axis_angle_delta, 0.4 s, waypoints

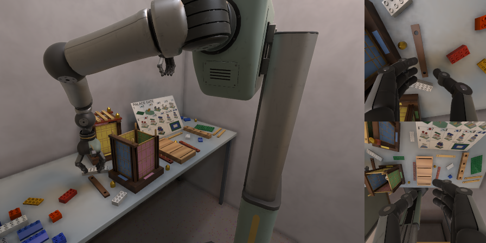R 501 -304 490, 0 -1 -100, -11 -99 1, 32, tips 0 -26 145, 23 24 146, 0 23 147, -23 23 146. L 574 186 101, 0 1 -100, 51 86 1, 32, tips 0 26 145, 23 -24 146, 0 -24 146, -23 -24 146. Base. Camera -96 644 604, 42 -84 -34, -89 -46 4

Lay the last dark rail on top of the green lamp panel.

right position: 0.0 0.2 0.0; gripper: 3.2; thumb: 0.0 -0.1 0.0; index: 0.0 0.0 0.0; middle: 0.0 -0.1 0.0; ring: 0.0 0.0 0.0
left position: 0.6 -1.3 -5.4; rotation: -0.02 -0.02 1.00 14.6; gripper: 3.3; thumb: 0.0 0.0 0.0; index: 0.0 -0.1 0.0; middle: 0.0 -0.1 0.0; ring: 0.0 -0.1 0.0
base: 0.0 0.0 0.0
